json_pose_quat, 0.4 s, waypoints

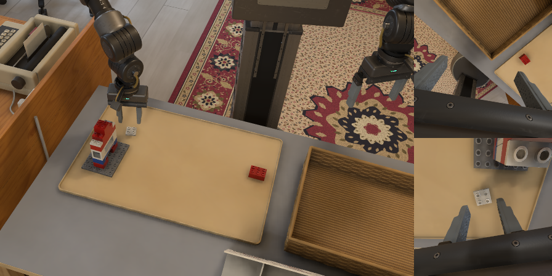R 401 -468 70, 0 -1 -100, 1 -100 1, 44. L 528 161 333, 0 0 -100, 31 -95 0, 110. Camera 1373 -275 1087, -67 3 -74, -3 100 7
{"right": {"position": [0.401, -0.468, 0.070], "rotation": [0.003, 1.000, 0.004, -0.002], "gripper": 0.044}, "left": {"position": [0.528, 0.161, 0.333], "rotation": [0.001, 0.988, 0.155, 0.000], "gripper": 0.110}}

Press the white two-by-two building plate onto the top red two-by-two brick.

{"right": {"position": [0.398, -0.467, 0.056], "rotation": [0.001, 1.000, 0.005, -0.001]}, "left": {"position": [0.527, 0.161, 0.333]}}
